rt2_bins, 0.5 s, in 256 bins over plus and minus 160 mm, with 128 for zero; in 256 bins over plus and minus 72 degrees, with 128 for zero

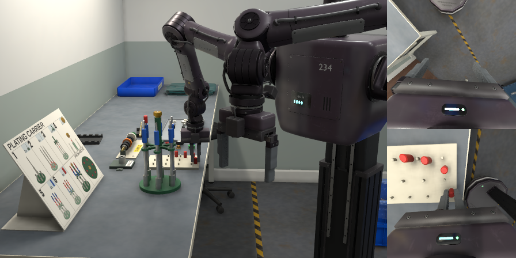R -1 -592 34, 0 0 -100, -72 70 0, 13. L 506 77 315, 0 0 -100, 0 100 0, 110. Base. Camera 1198 642 659, -67 -69 -28, -72 70 -1

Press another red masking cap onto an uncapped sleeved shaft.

0 142 130 168 128 128 134 255 128 128 128 128 128 128 0 128 128 128
